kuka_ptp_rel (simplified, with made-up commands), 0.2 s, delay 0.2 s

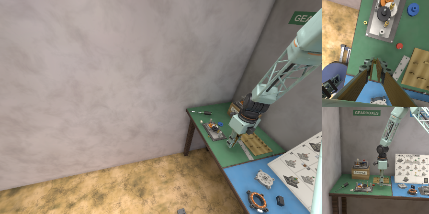R joints -10 42 116 0 23 -42, 708 119 889, 0 0 -100, 79 -62 0, 10. Torso joints 158. Camera 51 255 1598, 66 41 -63, 53 -85 0

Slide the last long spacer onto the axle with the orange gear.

PTP_REL {A1 -1.81, A2 0.16, A3 -4.60, A4 -0.18, A5 4.49, A6 1.66}
GRIP(0.2)
